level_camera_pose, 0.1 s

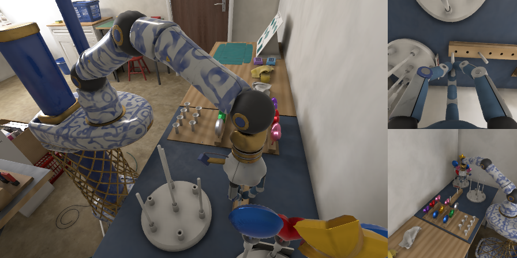R 88 448 270, 1 100 0, 67 0 74, 3, tips 0 -8 147, 8 5 148, -9 4 147. Base. Camera 600, -4 64 77, 100 7 0
R522612318501600500567500574003t500500500i500500500m500500500 B500500500

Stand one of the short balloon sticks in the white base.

R516603313500600500560500580000t500506497i485495492m515495492
